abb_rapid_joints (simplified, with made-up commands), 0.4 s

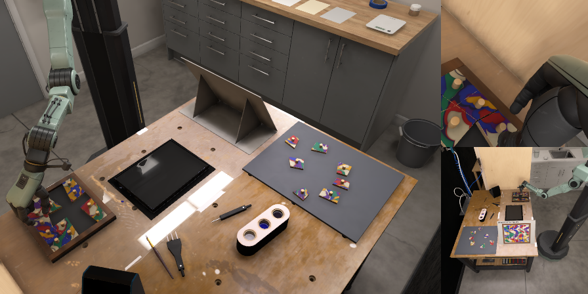R joints -22 38 62 -24 -70 41, 789 219 64, 3 0 -100, 96 -28 3, 18, tips 19 30 149, 20 81 150, 8 53 89, -13 49 79. Torso joints 705. Base. Camera 1302 960 1027, -70 -18 -69, -25 97 0
MoveAbsJ [-22.2,38.4,62.1,-24.2,-69.9,40.9], v10, fine, tool0;
g_MoveTo 17.7;
Set_thumb [19.2,30.0,148.6];
Set_index [20.1,80.7,150.3];
Set_middle [8.3,52.8,88.8];
Set_ring [-13.1,48.7,78.7];
Set_torso [705.0];
Set_base [0.0,0.0,0.0];

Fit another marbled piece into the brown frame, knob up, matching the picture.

MoveAbsJ [-28.0,39.4,67.5,-22.7,-75.8,37.1], v300, fine, tool0;
g_MoveTo 17.1;
Set_thumb [19.3,30.6,148.6];
Set_index [19.7,81.4,150.3];
